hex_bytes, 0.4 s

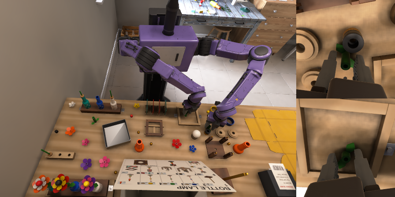R 302 809 475, 0 100 0, -97 0 -25, 30. L 426 803 374, 0 100 0, -93 0 36, 31. Base. Camera 833, 4 81 58, 100 -5 0

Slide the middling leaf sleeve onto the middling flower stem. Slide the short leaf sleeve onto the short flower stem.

807808801800800800E52802800803800800800E58800800800
